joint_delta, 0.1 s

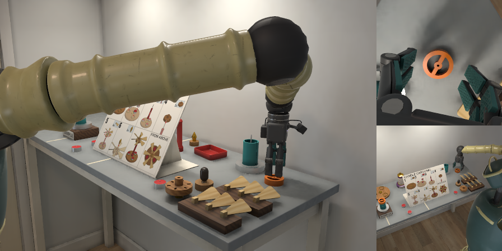R joints 117 60 47 88 104 72 98, 778 -529 914, 0 0 -100, -97 -23 0, 84. Torso joints 634. Camera -296 -882 1317, 82 52 -24, 53 -85 0

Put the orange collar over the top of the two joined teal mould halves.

R486496496499495483504500
